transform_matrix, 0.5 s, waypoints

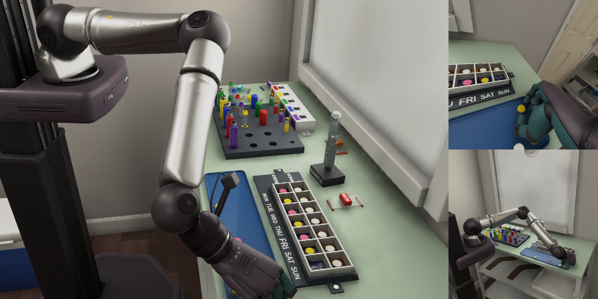R 530 -396 3, 22 27 -94, 86 -51 5, 13, tips 17 27 107, 17 67 108, 6 44 74, -10 40 66, -22 39 59. Base. Camera 494 -868 571, -7 86 -51, 100 8 -1
matrix: 0.466 0.857 0.220 0.530 0.815 -0.513 0.270 -0.396 0.344 0.054 -0.937 0.003; gripper: 0.013; thumb: 0.017 0.027 0.107; index: 0.017 0.067 0.108; middle: 0.006 0.044 0.074; ring: -0.010 0.040 0.066; little: -0.022 0.039 0.059
base: 0.000 0.000 0.000

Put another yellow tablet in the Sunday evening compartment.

matrix: 0.466 0.857 0.220 0.530 0.815 -0.513 0.270 -0.395 0.345 0.053 -0.937 0.004; gripper: 0.003; thumb: 0.018 0.032 0.107; index: 0.018 0.057 0.108; little: -0.021 0.039 0.059
